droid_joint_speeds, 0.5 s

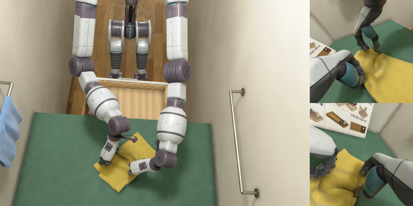R joints 41 10 -33 78 -2 -91 69, 771 -108 845, -6 11 -99, 74 -66 -12, 46, tips 21 25 153, 30 91 155, 5 92 155. L joints 66 4 -43 25 77 -70 -70, 832 23 832, -13 -4 -99, -26 96 0, 0, tips 24 -50 152, 30 -69 155, 6 -65 152. Torso joints 570. Base. Camera 1227 -76 2385, -45 13 -88, 6 99 11

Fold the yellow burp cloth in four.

[-0.07, -0.02, -0.02, 0.16, -0.04, -0.12, 0.04, 0.61, 0.000, 0.000, 0.000, 0.000, 0.000, 0.000, 0.000, 0.000, 0.000, 0.00, 0.00, 0.00, 0.00, 0.00, 0.00, 0.00, 1.00, 0.000, 0.000, 0.000, 0.000, 0.000, 0.000, 0.000, 0.000, 0.000, 0.000, 0.000, 0.000, 0.000]
